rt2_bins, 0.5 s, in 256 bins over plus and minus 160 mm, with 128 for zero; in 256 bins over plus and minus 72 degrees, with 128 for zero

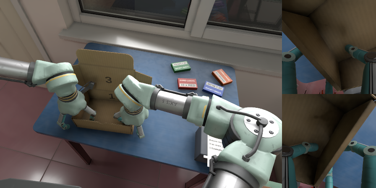R 486 -176 20, 12 -1 -99, -4 -100 0, 57, tips 0 -36 138, 32 18 137, -32 18 137. L 489 47 20, 2 6 -100, -5 -100 -6, 88, tips 0 51 147, 45 -26 147, -45 -26 146. Base. Camera 194 -214 620, 58 4 -81, 10 -99 2

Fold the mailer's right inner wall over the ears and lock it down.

0 128 125 135 128 128 128 153 128 128 128 128 128 128 128 128 128 128 128 128 128 128 128 89 128 128 128 128 128 128 128 128 128 128 128 128
